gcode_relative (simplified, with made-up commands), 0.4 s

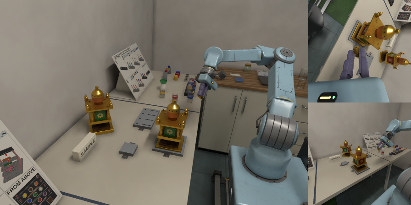R 352 -131 210, 17 67 -72, 54 54 64, 13. Base. Camera 347 725 590, 22 -86 -46, -96 -26 3

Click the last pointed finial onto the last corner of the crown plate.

G91 G1 X28.5 Y14.3 Z22.2 A-3.5 B-22.4 C20.2 S0.0
